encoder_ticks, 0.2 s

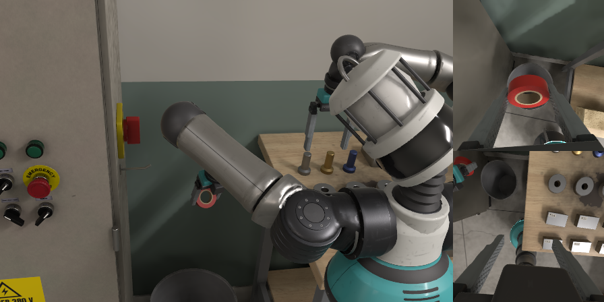R joints 116 19 -87 98 -64 97 -98, 339 12 1167, 0 0 -100, 0 -100 0, 80. L joints -68 140 31 99 70 -38 -95, 492 263 895, 39 11 -91, 26 -97 0, 61. Torso joints 280. Camera -507 445 1739, 81 -19 -56, -18 -98 7
3371,2262,1056,3163,1324,3154,929,80,1278,3638,2405,3179,2846,1615,971,61,280

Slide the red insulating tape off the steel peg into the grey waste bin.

3374,2260,1059,3158,1328,3159,927,80,1285,3636,2405,3183,2851,1612,966,51,257
